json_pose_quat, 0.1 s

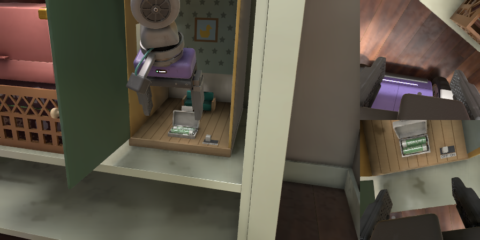R 305 -567 112, 38 -19 -90, -43 -90 1, 87. L 426 -53 231, 0 0 -100, 0 -100 0, 94. Camera -324 -456 338, 91 -18 -36, -19 -98 1
{"right": {"position": [0.305, -0.567, 0.112], "rotation": [0.051, 0.952, -0.213, 0.212], "gripper": 0.087}, "left": {"position": [0.426, -0.053, 0.231], "rotation": [0.000, 1.000, 0.000, 0.000], "gripper": 0.094}}

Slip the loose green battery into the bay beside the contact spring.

{"right": {"position": [0.276, -0.552, 0.122], "rotation": [0.049, 0.953, -0.212, 0.212], "gripper": 0.092}}
